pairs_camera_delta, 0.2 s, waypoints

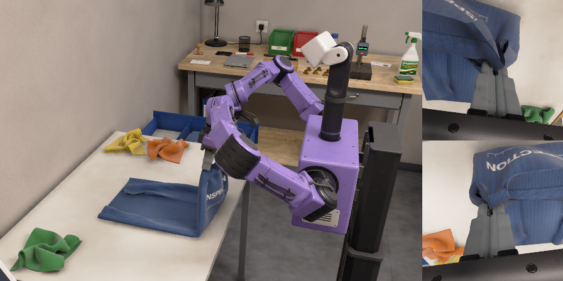R 49 13 1635, -17 83 53, -28 48 -83, 4. L -14 82 1503, -20 87 45, -27 39 -88, 4. Base. Camera 1159, 2 -89 -46

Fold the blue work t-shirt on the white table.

R: position x=-1 y=+0 z=+0 rotation rx=+0.0 ry=+0.0 rz=-0.1 grip=+2 | L: position x=-1 y=+0 z=+0 rotation rx=+0.0 ry=+0.0 rz=-0.1 grip=-4 | base forward=+57 left=+0 turn_left=+0.0
